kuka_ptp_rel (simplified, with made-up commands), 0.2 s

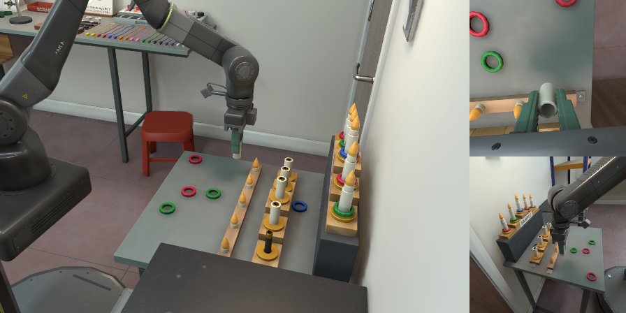R joints 53 46 76 0 58 29, 341 -485 100, 0 0 -100, 99 14 0, 21. Torso joints 420. Base. Camera -545 -816 680, 78 30 -54, 38 -93 4

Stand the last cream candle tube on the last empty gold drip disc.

PTP_REL {A1 4.50, A2 -0.41, A3 -1.43, A4 0.00, A5 1.83, A6 -4.50}
GRIP(18.2)
